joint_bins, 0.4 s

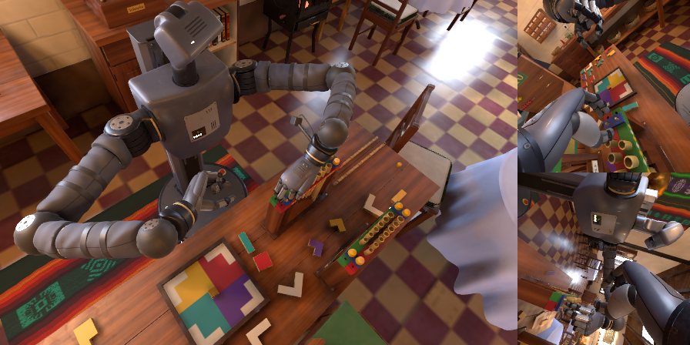R joints 99 62 -75 104 -18 75 46, 420 -122 1120, 31 84 -44, -93 35 2, 14, tips 15 27 124, 15 67 125, 6 43 74, -10 40 66, -21 39 60. L joints 108 37 -88 96 123 -66 -28, 489 37 1031, 1 -3 -100, -5 100 -3, 30, tips 15 -24 124, 24 -69 126, 6 -69 126, -10 -40 66, -22 -39 59. Torso joints 569. Base. Camera 685 -312 1730, -36 40 -84, 65 75 8

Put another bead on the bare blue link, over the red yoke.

128 128 128 128 128 128 128 37 128 128 128 128 128 128 128 128 128 128 128 128 128 128 128 144 161 123 131 123 119 152 88 128 128 128 128 128 128 128 128 128 128 128 128 128 128 128 128 128 128 128
